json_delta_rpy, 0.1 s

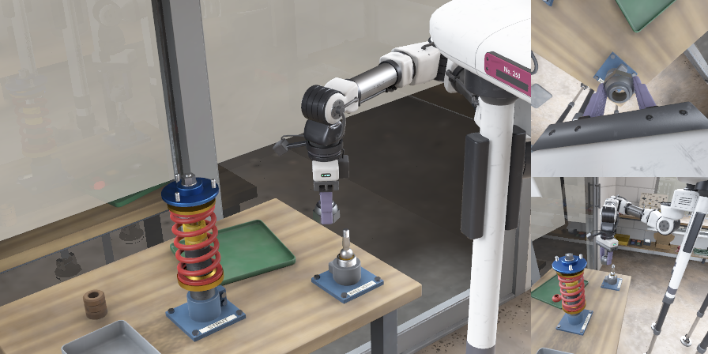R 470 286 156, 1 1 -100, 93 -37 1, 45. Base. Camera -935 875 991, 85 -28 -44, -35 -93 -7

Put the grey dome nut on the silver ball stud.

{"arm": {"position": {"x": -9.3, "y": -7.1, "z": 0.7}, "rotation": {"roll": 0.1, "pitch": -0.1, "yaw": 3.2}, "grip": 0.31}}
